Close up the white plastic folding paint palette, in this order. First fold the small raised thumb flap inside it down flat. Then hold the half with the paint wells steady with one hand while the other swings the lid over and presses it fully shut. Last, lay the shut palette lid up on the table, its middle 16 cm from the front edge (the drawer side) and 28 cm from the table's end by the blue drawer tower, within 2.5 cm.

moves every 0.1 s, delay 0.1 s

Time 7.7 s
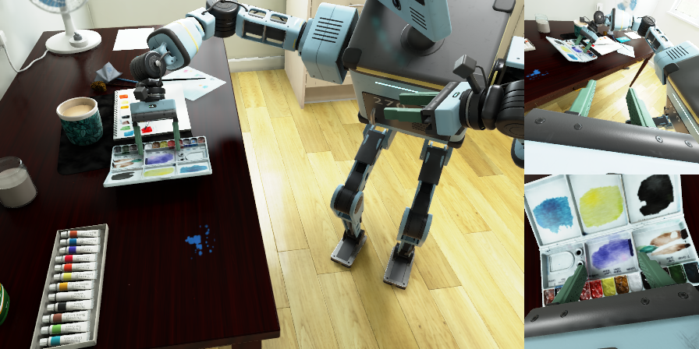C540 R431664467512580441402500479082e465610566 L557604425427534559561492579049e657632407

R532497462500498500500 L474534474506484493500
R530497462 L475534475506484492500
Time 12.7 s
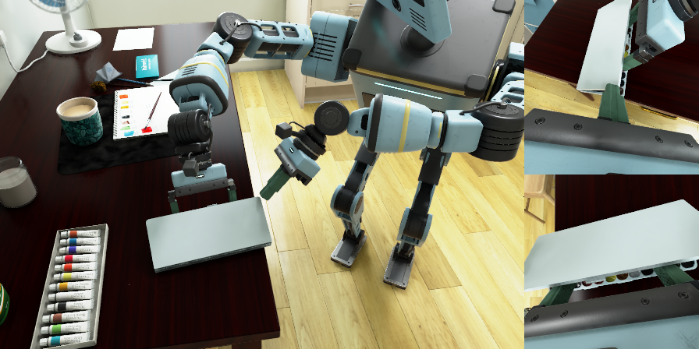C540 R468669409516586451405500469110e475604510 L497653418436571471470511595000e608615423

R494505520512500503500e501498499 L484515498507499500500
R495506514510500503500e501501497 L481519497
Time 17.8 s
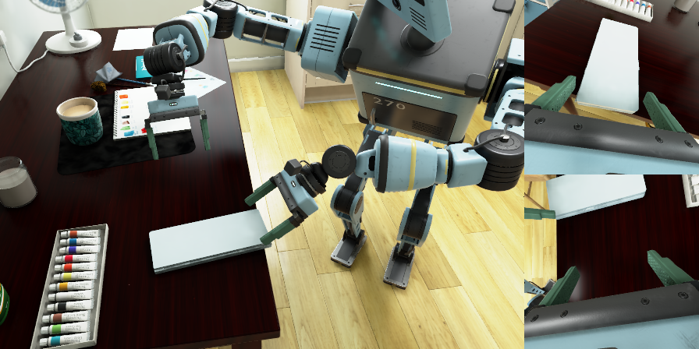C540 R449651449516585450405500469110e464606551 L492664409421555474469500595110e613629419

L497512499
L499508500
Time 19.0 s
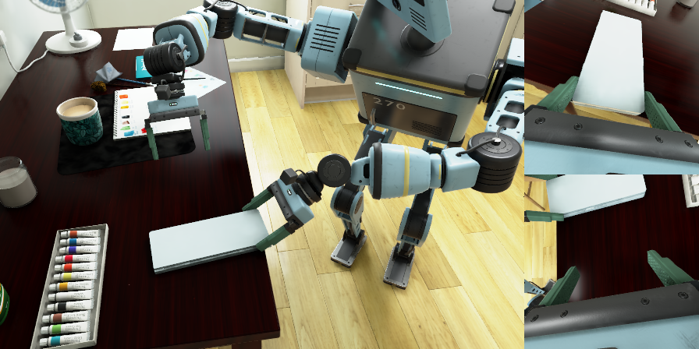C540 R449651449516585450405500469110e464606551 L491669408421555474469500595101e611631421

L499491500
L499496500
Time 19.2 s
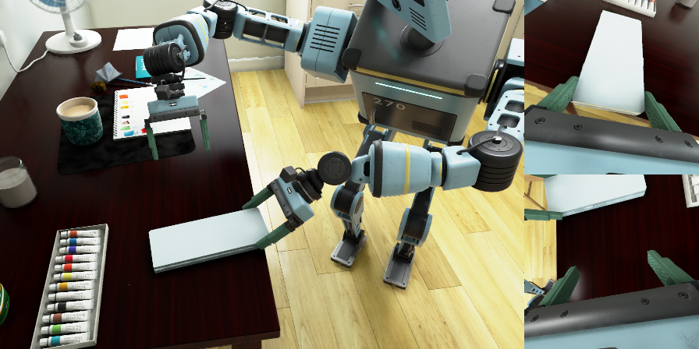C540 R449651449516585450405500469110e464606551 L491667408421556474469500595101e611630421

L500498500500500502500
L500499500
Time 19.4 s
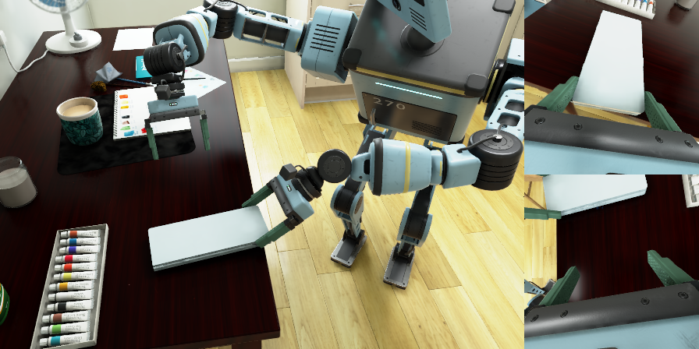C540 R449651449516585450405500469110e464606551 L490666408421556474469500595101e611629421

hold
hold
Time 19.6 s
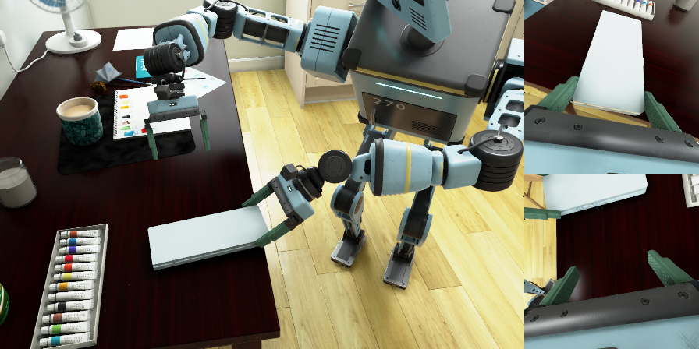C540 R449651449516585450405500469110e464606551 L491666408421555474469500595101e611630420

L486500508500505501500
L473500517500509501500
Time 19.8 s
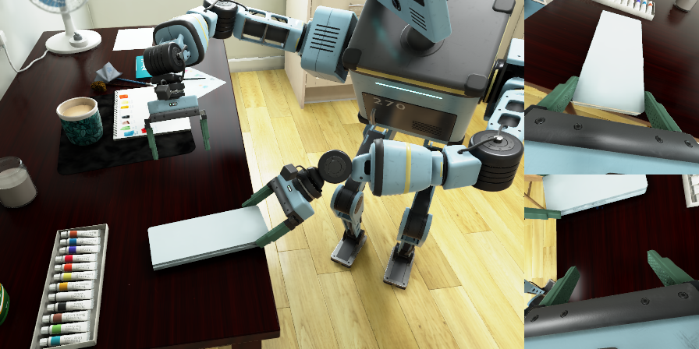C540 R449651449516585450405500469110e464606551 L490666408421555474469500595101e611630420

L468500521499510500500
L471500518499509501500
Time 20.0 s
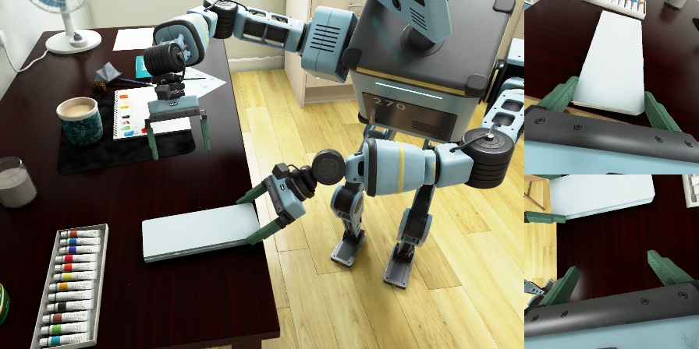C540 R449651449516585450405500469110e464606551 L485666412419555480476499597101e606630424

L482503511500505501500
L494507503
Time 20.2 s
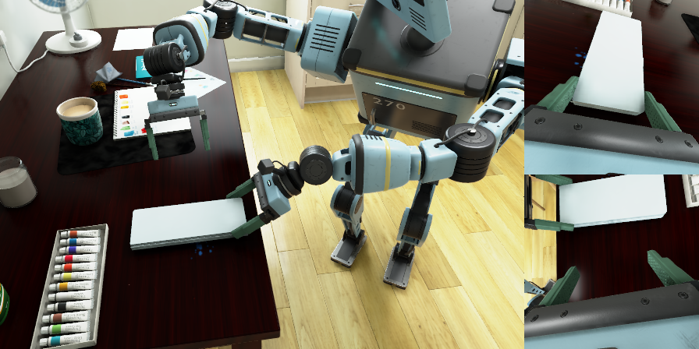C540 R449651449516585450405500469110e464606551 L478667416418555486483500599101e600631429

L500506500
L501504499500500500510
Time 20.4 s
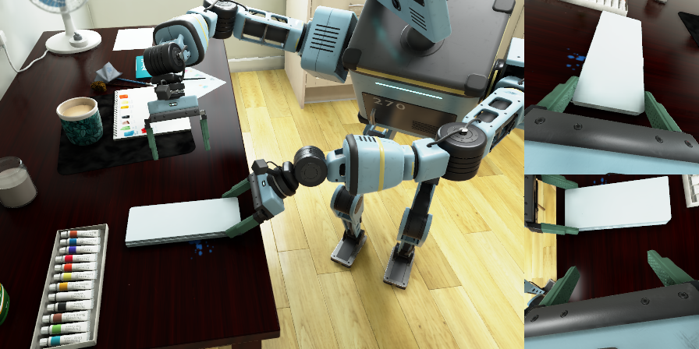C540 R449651449516585450405500469110e464606551 L476668417418555487484500599101e598632431

L500502499
hold
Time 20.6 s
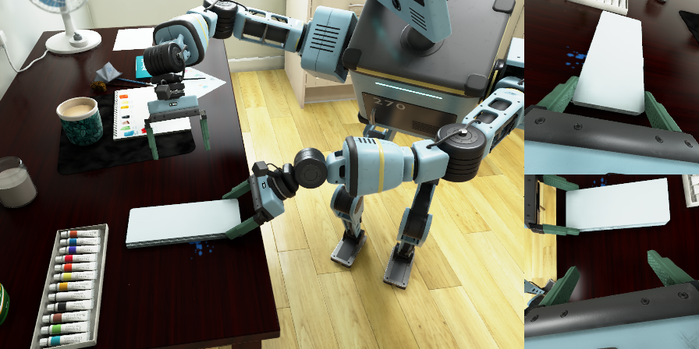C540 R449651449516585450405500469110e464606551 L476669417418555487484500599101e598633431

hold
hold
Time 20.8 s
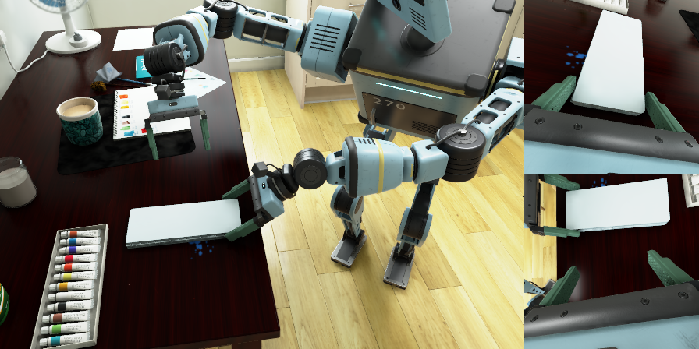C540 R449651449516585450405500469110e464606551 L476669417418555487484500599110e598633431

hold
L501491500
L503482500
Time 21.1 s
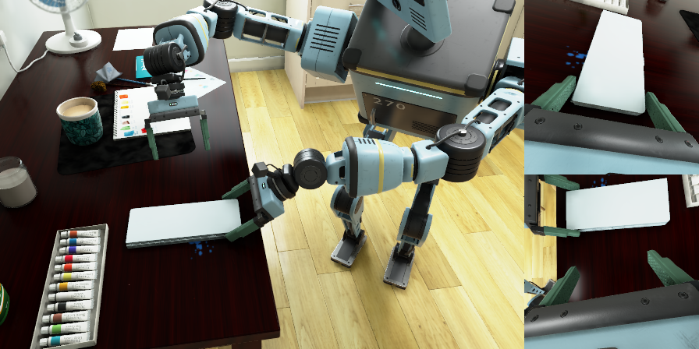C540 R449651449516585450405500469110e464606551 L476669417418555487484500599110e598633431

L508474501
L514472502
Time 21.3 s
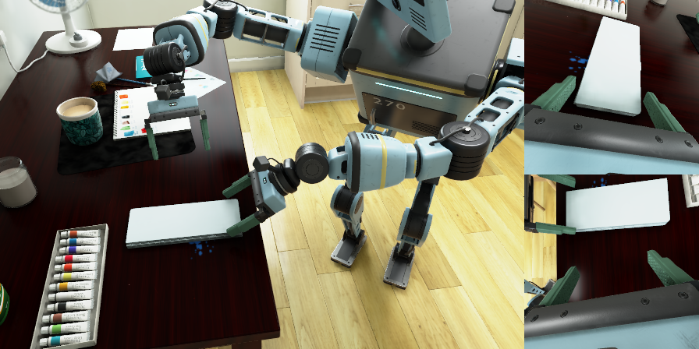C540 R449651449516585450405500469110e464606551 L477664417418555487484500599110e599631430

L521472499e521479482
L526475497e527481480
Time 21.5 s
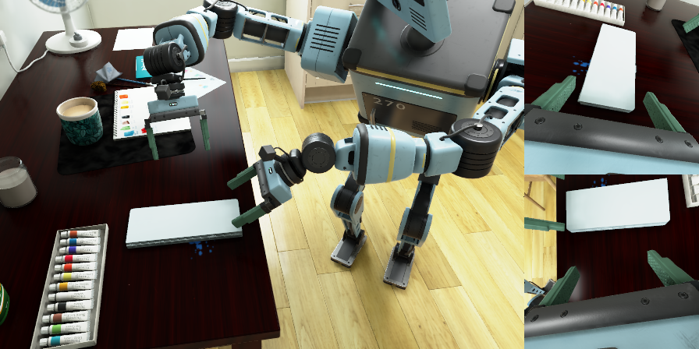C540 R449651449516585450405500469110e464606551 L481657417418555487484500599110e602627427

L528477497e529484481
L528478497e529485483
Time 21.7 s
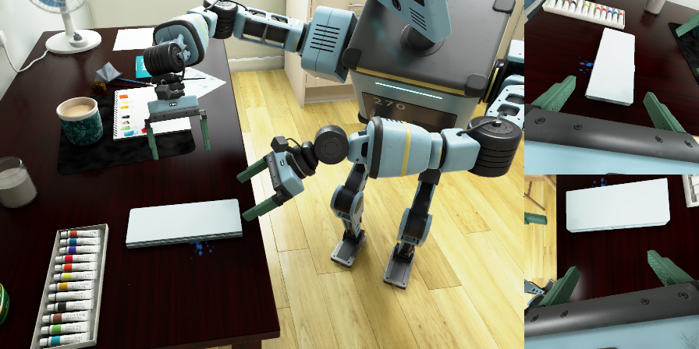C540 R449651449516585450405500469110e464606551 L486653417418555487484500599110e608623422

L528477497e526485486
Re499503500 L527479497e525486488
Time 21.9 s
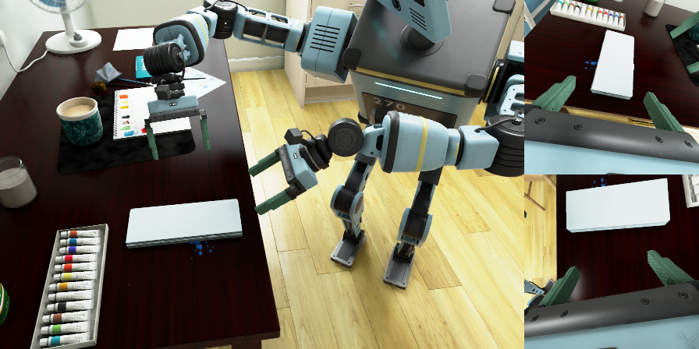C540 R449651449516585450405500469110e464606551 L492648416417555487484500599110e614619419

L516487498
hold
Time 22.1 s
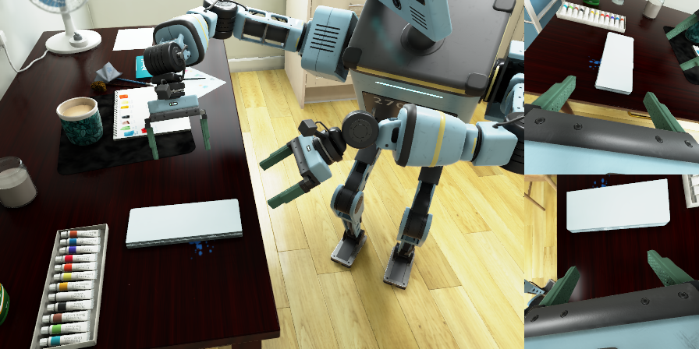C540 R450651449516585450405500469110e464606551 L499642416418555487484500599110e620616416

hold
L500500500
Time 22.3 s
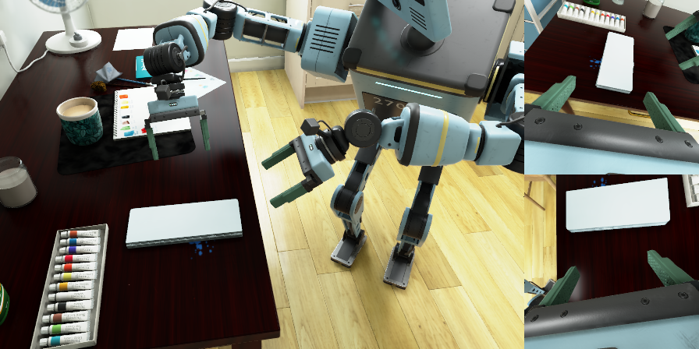C540 R449651449516585450405500469110e464607551 L499642416418555487484500599110e622615416

hold
hold
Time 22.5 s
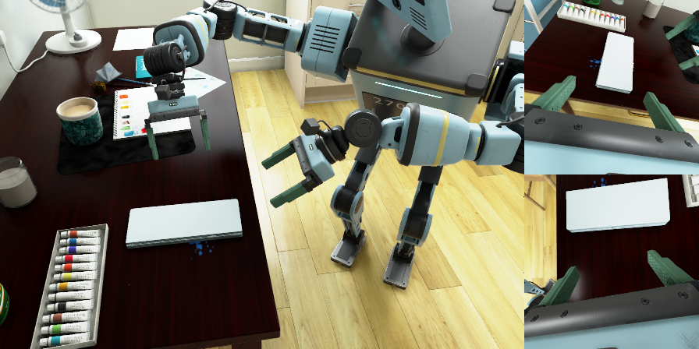C540 R450651449516585450405500469110e464607551 L500642416418555487484500599110e622615416

hold
hold
